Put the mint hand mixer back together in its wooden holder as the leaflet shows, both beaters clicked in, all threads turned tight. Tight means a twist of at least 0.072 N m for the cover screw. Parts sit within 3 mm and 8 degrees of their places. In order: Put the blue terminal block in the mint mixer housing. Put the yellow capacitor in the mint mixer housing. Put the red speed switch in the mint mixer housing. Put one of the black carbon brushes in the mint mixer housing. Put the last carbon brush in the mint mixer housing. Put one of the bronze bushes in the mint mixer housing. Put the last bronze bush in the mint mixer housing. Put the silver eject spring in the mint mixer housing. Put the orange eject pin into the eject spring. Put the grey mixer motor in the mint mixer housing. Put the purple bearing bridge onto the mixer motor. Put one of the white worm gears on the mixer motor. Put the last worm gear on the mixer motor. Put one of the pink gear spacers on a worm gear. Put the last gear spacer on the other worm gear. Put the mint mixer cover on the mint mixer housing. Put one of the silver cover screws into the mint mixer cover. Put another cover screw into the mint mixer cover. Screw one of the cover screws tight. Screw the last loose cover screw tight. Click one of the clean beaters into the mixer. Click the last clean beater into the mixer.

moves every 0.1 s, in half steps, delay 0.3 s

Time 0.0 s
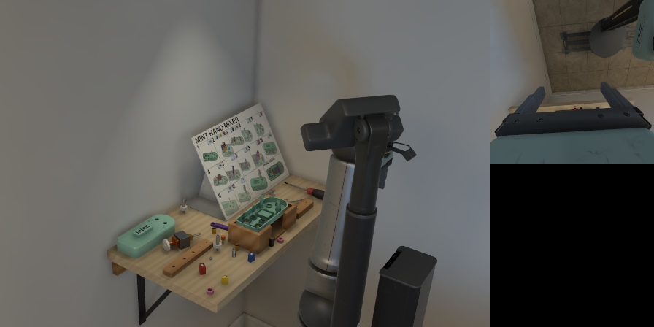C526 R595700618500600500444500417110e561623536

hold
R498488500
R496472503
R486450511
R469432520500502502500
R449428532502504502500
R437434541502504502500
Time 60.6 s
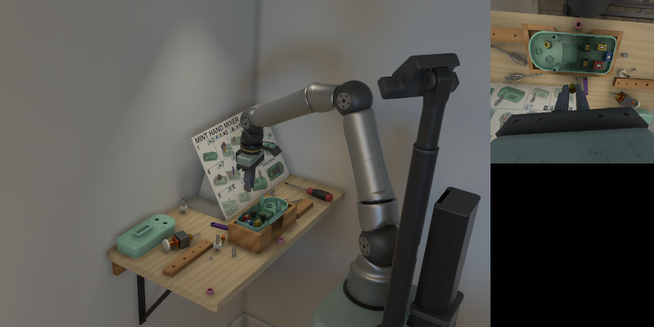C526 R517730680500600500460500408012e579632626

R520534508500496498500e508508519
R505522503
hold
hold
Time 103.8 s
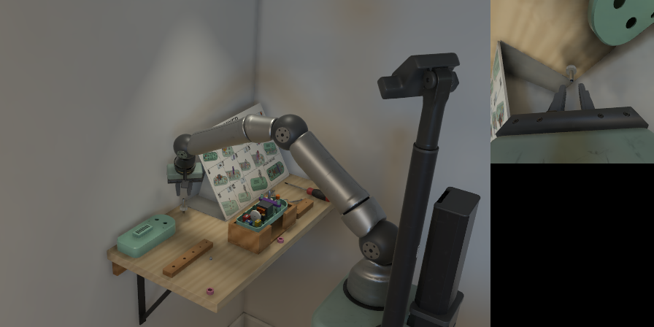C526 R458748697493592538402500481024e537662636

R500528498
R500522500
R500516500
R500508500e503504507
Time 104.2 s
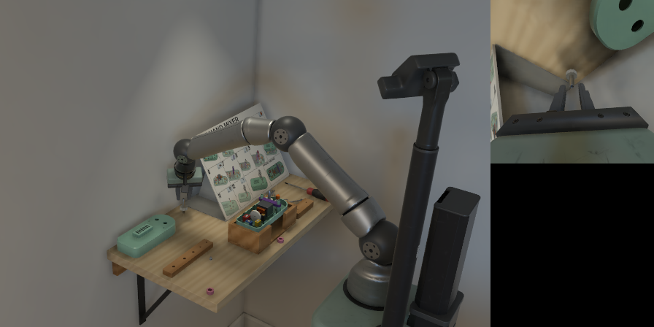C526 R458754697493592538402500481024e536664636

hold
hold
R500500500500500500476
hold
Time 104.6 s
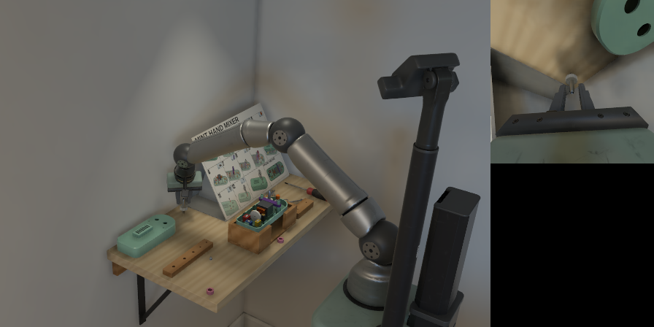C526 R458756697493592538402500481024e536665637

hold
hold
hold
hold
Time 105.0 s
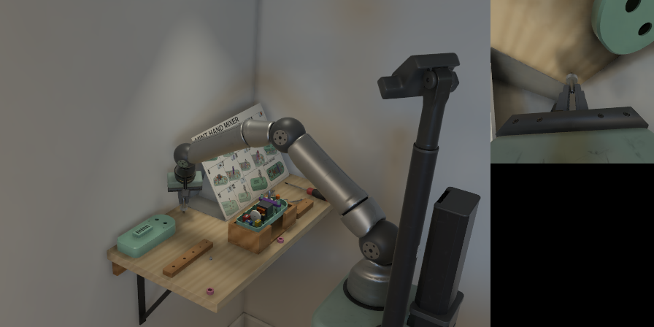C526 R458756697493592538402500481009e536665637

R500482500
R500462500
R500446500
R500440500
R500438498
R500436498
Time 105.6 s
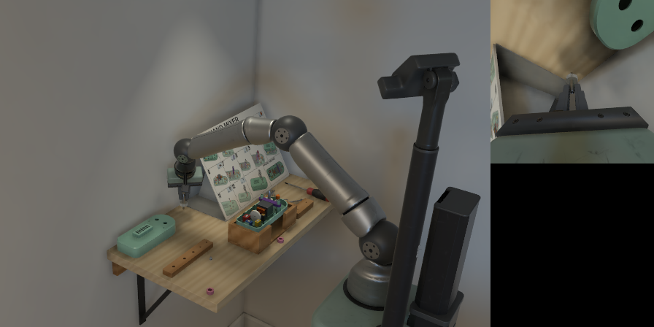C526 R458749697493592538402500481009e537663636

R504430499
R511424496
R530418484
R552418472500502500500
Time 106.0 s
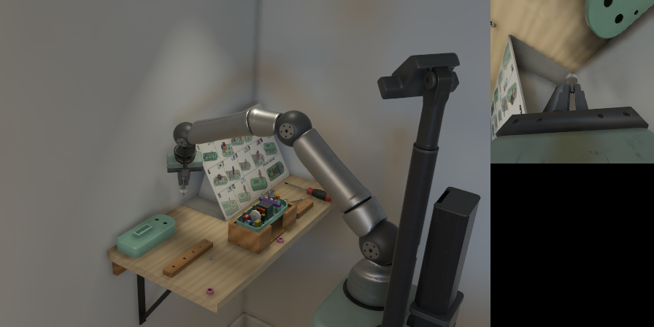C526 R458735697493592538402500481009e540658634

R571426464500504500500
R580438460500506500500e574432461
R585450457500506498500
R592458458498506498500
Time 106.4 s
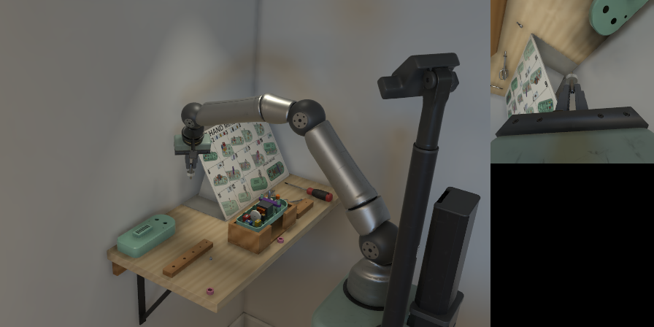C526 R468717691493592539402500482009e551645627

R596466457498506500500
R598472459500506500500
R601476462500508498500
R601482466498510498500
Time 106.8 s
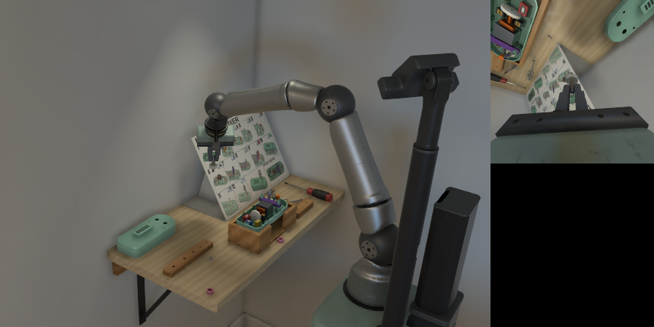C526 R488707682494592539401499487009e568632616

R605490472498510498500
R606500480500510498500
R605514494500512500500
R600532509500512500500
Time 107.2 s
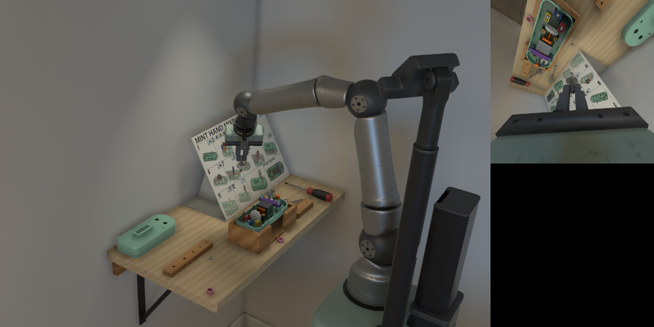C526 R511703674497592539400500493009e583624601

R578556526500512498500
R556576536500512498500
R533592536500508500500
R517594527500504500500
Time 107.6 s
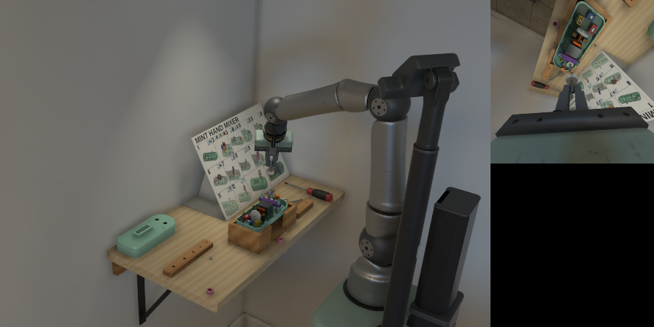C526 R533713677501592539400500503009e591622594

R507576515500504500500
R501552506
R500526500
hold
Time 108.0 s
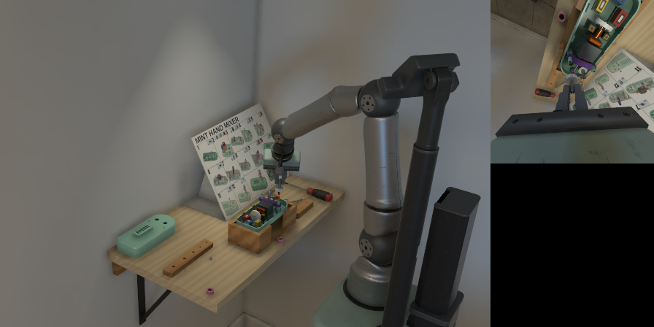C526 R536729682503592539400500507009e585624604

hold
hold
hold
R500510500
R500518500
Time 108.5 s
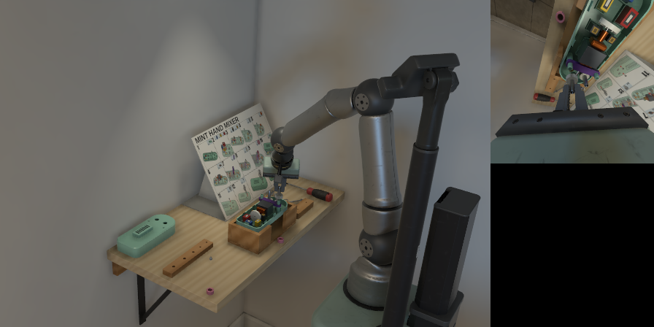C526 R537733682503592539400500507009e584625605

R500520502
R500516500
R500516500
R500516500
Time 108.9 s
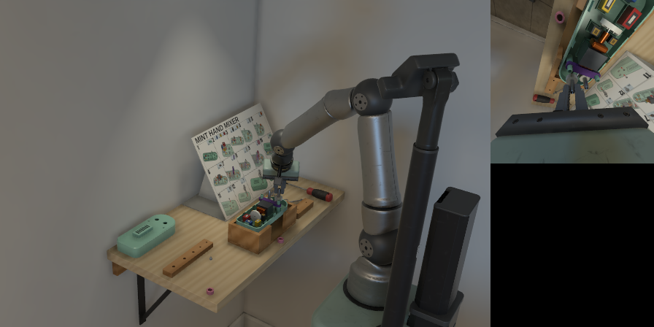C526 R536736682503592539400500507009e583625607

R500514500
R500512500
R500508500
hold
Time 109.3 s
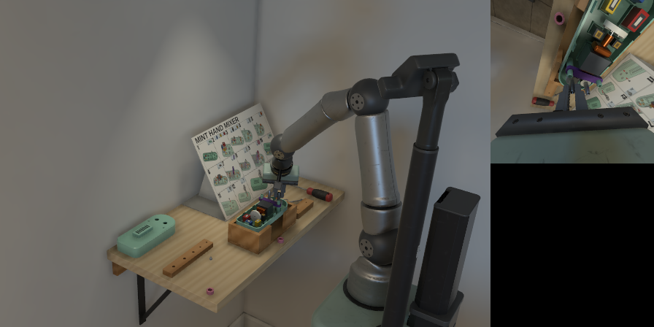C526 R536739682503592539400500507009e582626609

hold
R500502500500500500510
R500502500500500500508
hold
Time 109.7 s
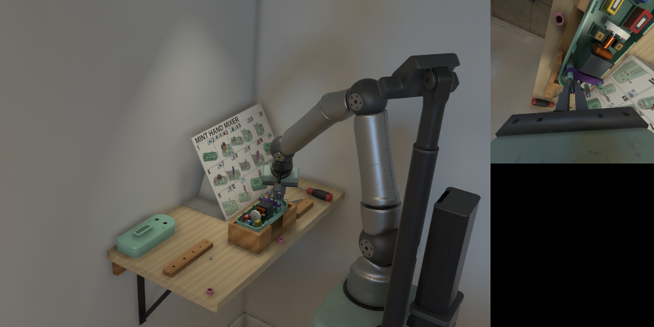C526 R537740682503592539400500507009e581626609

hold
R500490500
R500474500
R502454498
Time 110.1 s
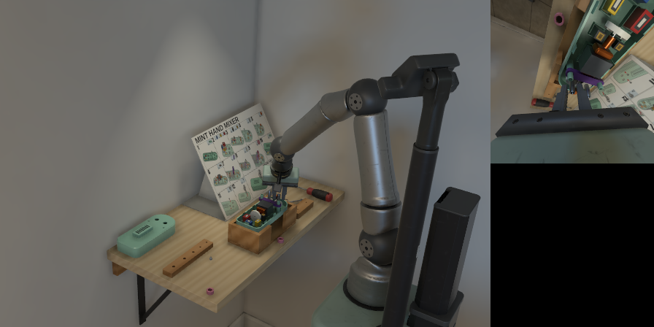C526 R537740682503592539400500507017e581626609

R503438495500498498500
R512432477497492496500
R527434452493486495500
R539450429490476492500
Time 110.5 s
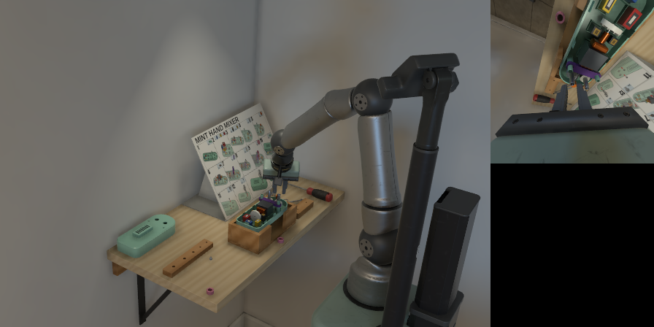C526 R537731681503592539400500506017e585624604

R545476416486468489500
R546504410481460487509
R542528409479452486500
R526554424475442486507
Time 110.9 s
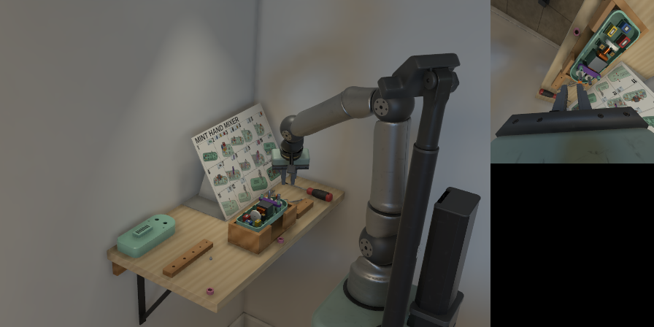C526 R544720667502595533401506489017e595622588

R502578449473436489500
R480592479474438491500
R465592507478446494500
R458586526483456497500
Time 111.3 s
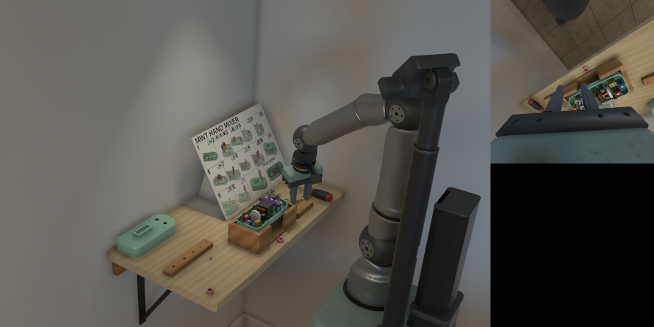C526 R550731651500599516415509447034e598622585

R457582533487464498500
R467570529492476500500e450528589
R479554518494488501500e469522563
R491532508498494502500
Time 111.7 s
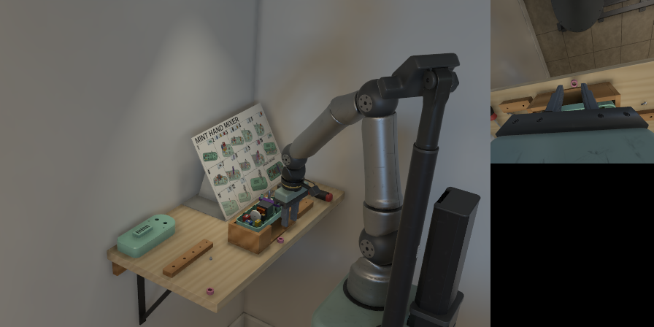C526 R541751655501600502439502421034e582626608

R496512501
hold
hold
hold
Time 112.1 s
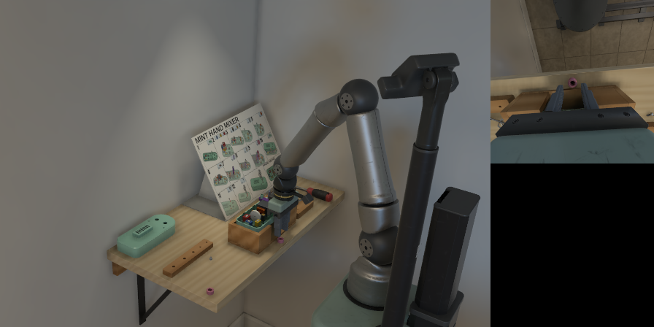C526 R538759658500600500444500417034e577629617

R500516500
R502532500
R500534500
R500526500
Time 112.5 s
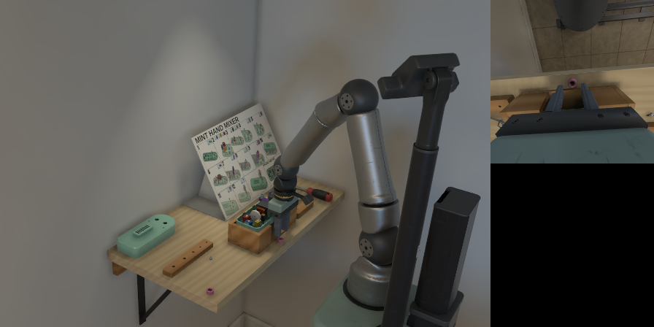C526 R538761658500600500444500417034e577630617

R500514500
R502504500
hold
R500500500500500500466
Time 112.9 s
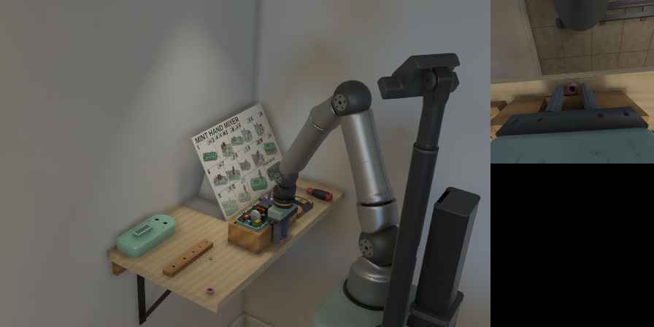C526 R538766658500600500444500417034e574632621

hold
hold
hold
hold
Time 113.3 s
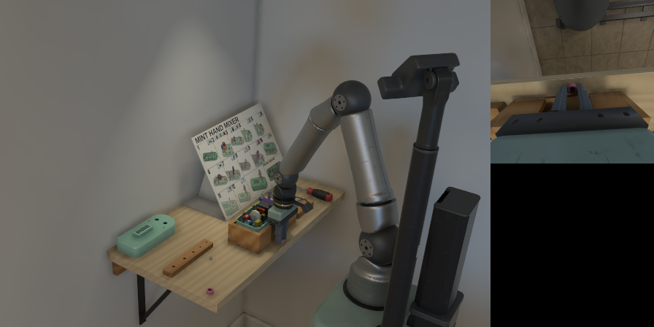C526 R539766657500600500444500417019e574632621

hold
R500482500
R500464500
R500450500
R500444500
R500438500
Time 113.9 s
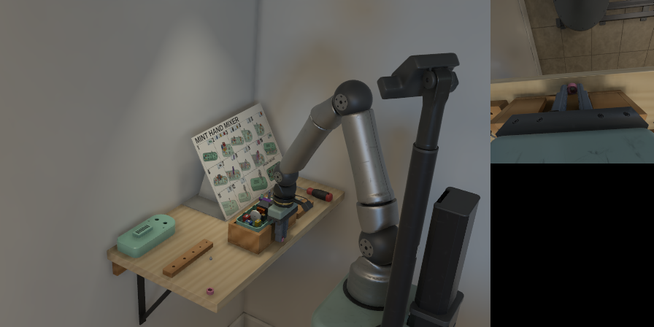C526 R539762657500600500444500417019e576630618

R500436500498502500500
R499426506498510500500
R498418513500522500500
R497422525500550498500
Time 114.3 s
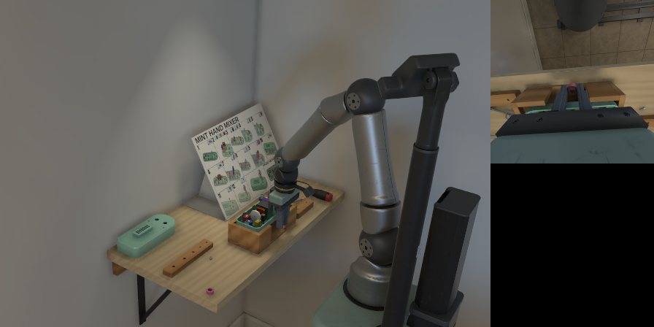C526 R539748657500600500444500417019e582626610

R495434540500574498500
R497456547500586500500
R496476545500588500500
R495492546500590500500
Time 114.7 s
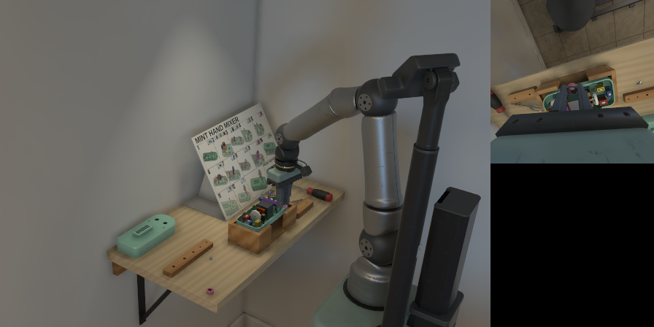C526 R538732663500600500418500442019e586624604

R495500548500590500500
R495506546502588500500
R496514542502582500500
R496518533500564500500
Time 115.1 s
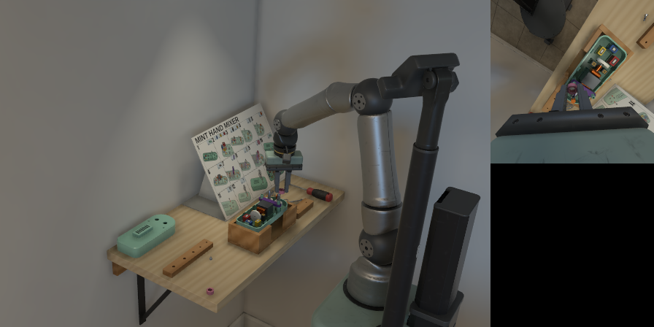C526 R537728673500600499400500507019e583626609

R498518523500542502500
R498510511502522502500
R500504502
hold
